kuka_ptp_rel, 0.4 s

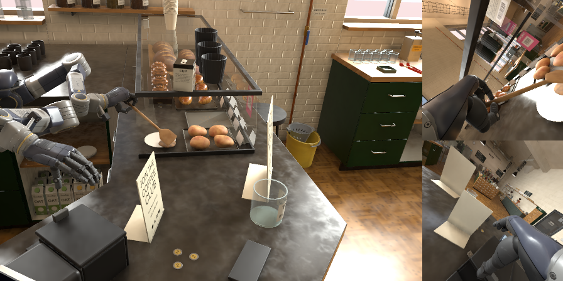R joints -6 109 61 100 -56 -99 -68, 457 -472 201, 36 -11 -93, 88 -29 38, 96, tips 15 -12 123, 21 106 124, 4 106 125, -13 107 122, -28 104 102. L joints 13 111 -98 93 33 -112 90, 583 128 141, 49 53 -69, -67 -28 -69, 1, tips 18 -34 107, 19 -56 108, 7 -45 62, -10 -43 55, -22 -42 50. Torso joints 491. Camera 645 -1258 750, 17 86 -49, 98 -17 5

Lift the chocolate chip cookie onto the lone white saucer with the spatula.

R: PTP_REL {A1 0.03, A2 -0.01, A3 0.04, A4 -0.05, A5 0.02, A6 0.03, A7 0.01}
L: PTP_REL {A1 4.88, A2 -2.50, A3 6.79, A4 3.71, A5 0.66, A6 0.02, A7 7.37}
L: GRIP(0.0)
